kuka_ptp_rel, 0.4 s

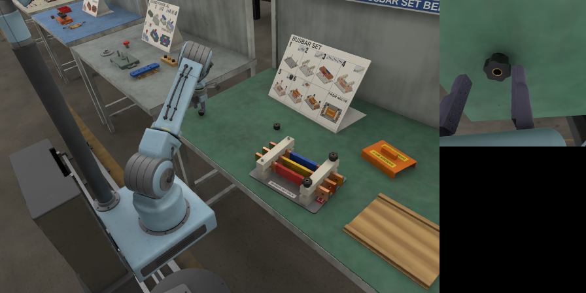R joints -26 59 31 78 -50 61 -136, 515 420 38, 0 0 -100, 8 -100 0, 48. Torso joints 564. Camera -119 -666 824, 42 65 -63, 78 -62 -12

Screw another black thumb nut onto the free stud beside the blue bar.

PTP_REL {A1 -0.33, A2 1.27, A3 -0.42, A4 -0.07, A5 -0.23, A6 -1.38, A7 0.93}
